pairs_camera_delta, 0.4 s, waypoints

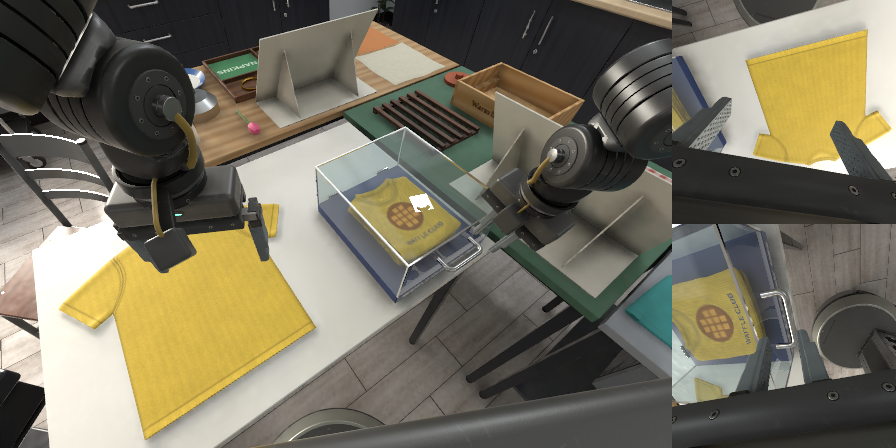R 266 22 535, -12 47 88, 55 77 -33, 29. L -150 38 378, 0 62 79, -99 11 -9, 110. Base. Head -8 52. Camera 624, 0 -62 -79

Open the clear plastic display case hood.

R: position x=-8 y=+48 z=+68 rotation rx=+1.8 ry=-0.7 rz=+0.3 grip=-2 | L: position x=+0 y=+0 z=+0 | base forward=+0 left=+0 turn_left=+0.0 | head pan=-0.1 tilt=+0.0
